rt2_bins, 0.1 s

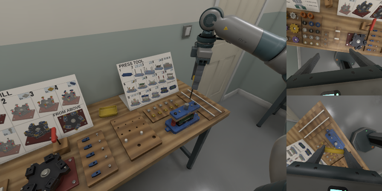R 528 -467 1090, 0 0 -100, -79 62 0, 77. L 391 401 1125, 0 0 -100, 41 -91 0, 128. Base. Camera 134 -34 1416, 73 -31 -61, -39 -92 0

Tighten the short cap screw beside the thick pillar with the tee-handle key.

0 128 131 128 130 128 163 122 128 128 128 128 128 128 0 128 128 128
